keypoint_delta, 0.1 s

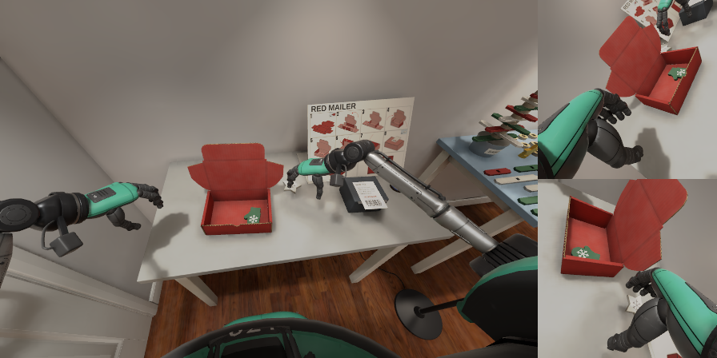R 119 501 396, -3 100 -4, -86 0 50, 85, tips 14 -4 124, 21 96 126, 3 97 125, -13 97 122, -27 98 106. L -309 433 261, 10 98 15, -53 18 -83, 53, tips 15 -13 124, 21 -81 125, 4 -81 125, -13 -81 122, -27 -83 109. Base. Head -8 46. Camera 606, 0 75 66, 100 -1 0

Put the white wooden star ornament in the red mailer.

R501508557495500491504501505t500500500i500500500m500500500r500501500l499500500 L500500501497501495502499503t500500500i500500500m500500500r500500500l500500500 B500500500
